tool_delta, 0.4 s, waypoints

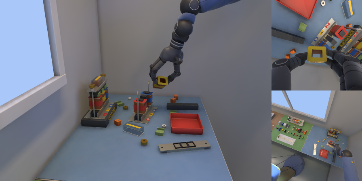R 123 307 1011, -31 93 20, -92 -25 -28, 47, tips 0 -35 175, 15 34 177, -15 35 178. Base. Camera 1322, 0 34 94, 100 1 0

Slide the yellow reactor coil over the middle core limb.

R509540488506538534485t500532489i500475493m500474493 B500500500
